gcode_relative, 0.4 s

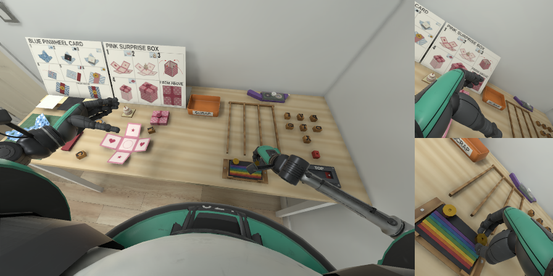R 351 -169 47, 0 0 -100, 99 16 0, 18, tips 15 31 124, 23 63 125, 6 65 125, -10 43 56, -22 42 51. L 349 321 285, 43 -84 -34, -90 -44 -4, 96, tips 15 12 123, 21 -106 124, 4 -106 125, -13 -107 122, -28 -104 102. Base. Camera 80 8 618, 55 7 -84, 12 -99 0

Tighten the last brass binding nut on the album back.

T1 G91 G1 X1.9 Y0.9 Z0.9 A0.3 B-0.3 C-48.9 S3.4
T1 M100 (thumb) 0.7 4.3 -1.0
T1 M100 (index) 0.3 -0.8 -0.2
T1 M100 (middle) 0.3 -1.3 -0.1
